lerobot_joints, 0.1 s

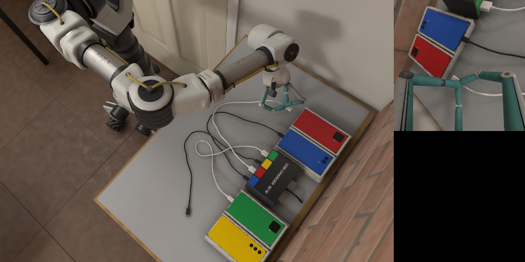R joints 99 16 -97 80 -115 77 78, 705 19 19, 47 -9 -88, -87 15 -47, 0, tips 0 -2 164, 8 2 167, -8 3 166. Torso joints 265. Camera 718 -477 955, -24 28 -93, 85 52 -6
{"j1.pos": 98.8, "j2.pos": 16.4, "j3.pos": -96.9, "j4.pos": 80.0, "j5.pos": -114.7, "j6.pos": 77.3, "j7.pos": 77.9, "grip.pos": 0, "thumb_x.pos": 0.0, "thumb_y.pos": -2.3, "thumb_z.pos": 164.2, "index_x.pos": 8.0, "index_y.pos": 2.3, "index_z.pos": 166.7, "middle_x.pos": -7.8, "middle_y.pos": 2.5, "middle_z.pos": 166.2, "t1.pos": 265.0}

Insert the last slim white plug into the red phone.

{"j1.pos": 98.6, "j2.pos": 15.2, "j3.pos": -97.0, "j4.pos": 78.1, "j5.pos": -115.3, "j6.pos": 78.0, "j7.pos": 79.7, "grip.pos": 0, "thumb_x.pos": 0.0, "thumb_y.pos": 2.3, "thumb_z.pos": 161.2, "index_x.pos": -3.7, "index_y.pos": -1.8, "index_z.pos": 160.4, "middle_x.pos": 3.4, "middle_y.pos": -1.6, "middle_z.pos": 160.1, "t1.pos": 265.0}
